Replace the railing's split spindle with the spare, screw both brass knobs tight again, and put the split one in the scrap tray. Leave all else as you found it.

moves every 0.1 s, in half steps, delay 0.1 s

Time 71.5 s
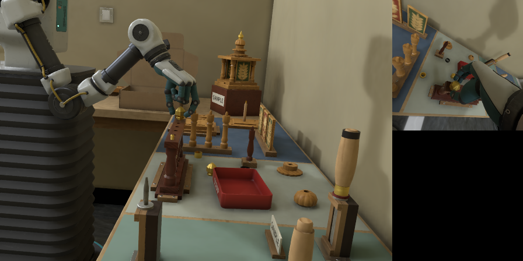C513 R489547498501600501595500469028t515525625i523568625m506568626r490540564l478539559e407549521

R498496504497552503500t501503499i500499500m500498499
R500498503498522501500t502509497i500496499m500495497r500500498l501500498
R498498501500500500500t503515495i499494498m500492496r500500497
R498496501500474500500t502512497i499496499m500494498r500500497l501500497
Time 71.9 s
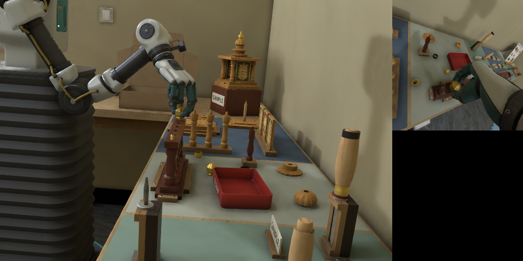C513 R489547498500600500575500434021t514528624i524565625m506564625r490540565l479539559e410546533

R500496503498442501500i499496499r500500497
R500496503498416501500r500500497l501500497
R500496503500404500500m500495498r500500497
R498496504502402499500
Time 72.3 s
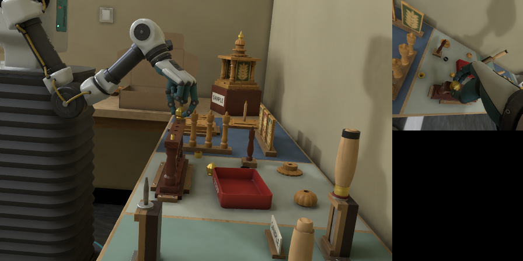C513 R489547498499600500596500472021t516529624i524565625m506564625r490540561l479539555e408548524

R498496504502404499500t500513497i499495499r500501497l500500498
R498496504500404500500t500514496i499494498m499494498l500500498
R498496504500400500500t500516495i499493498m499493497l500501498
R498496504503390500500m500493497r499501498
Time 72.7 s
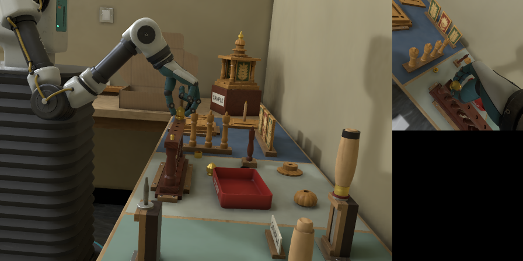C513 R489547498500600499593501538020t515529624i523565625m506564625r490541558l479539553e405546499

R498496504503386500500l500501499
R498496504503394500500r500501499l500501499
R498496504503416500500t500509498i500496499m500496499
R498494504502446499500t500501500i500499500m500499500r500500501l500500501
